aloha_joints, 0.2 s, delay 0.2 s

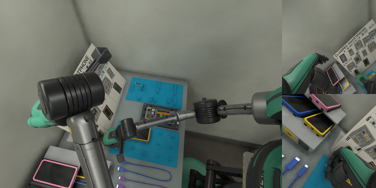R joints 44 8 -44 73 21 -73 26, 566 -19 852, -15 -3 -99, 96 24 -15, 0, tips 18 37 106, 20 52 107, 6 44 71, -10 41 63, -21 39 57. L joints 90 9 -46 70 39 -103 39, 603 40 1253, 0 0 -100, -100 0 0, 96, tips 15 12 123, 21 -106 124, 4 -106 125, -13 -107 122, -28 -104 102. Torso joints 323. Base. Camera 377 127 1617, 20 -51 -84, -94 -35 -1
[1.569, 0.151, -0.796, 1.221, 0.684, -1.795, 0.678, 1.00, 0.015, 0.012, 0.123, 0.021, -0.106, 0.124, 0.004, -0.106, 0.125, -0.013, -0.107, 0.122, -0.028, -0.104, 0.102, 0.760, 0.147, -0.768, 1.267, 0.370, -1.267, 0.445, 0.00, 0.018, 0.037, 0.106, 0.020, 0.052, 0.107, 0.006, 0.044, 0.071, -0.010, 0.041, 0.063, -0.021, 0.039, 0.057, 0.323, 0.000, 0.000, 0.000]

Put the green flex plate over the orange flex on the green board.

[1.569, 0.150, -0.796, 1.222, 0.683, -1.796, 0.679, 1.00, 0.015, 0.012, 0.123, 0.021, -0.106, 0.124, 0.004, -0.106, 0.125, -0.013, -0.107, 0.122, -0.028, -0.104, 0.102, 0.694, 0.266, -0.722, 1.530, 0.387, -1.394, 0.478, 0.00, 0.018, 0.041, 0.104, 0.019, 0.049, 0.106, 0.006, 0.043, 0.070, -0.010, 0.040, 0.062, -0.020, 0.039, 0.055, 0.323, 0.000, 0.000, 0.000]
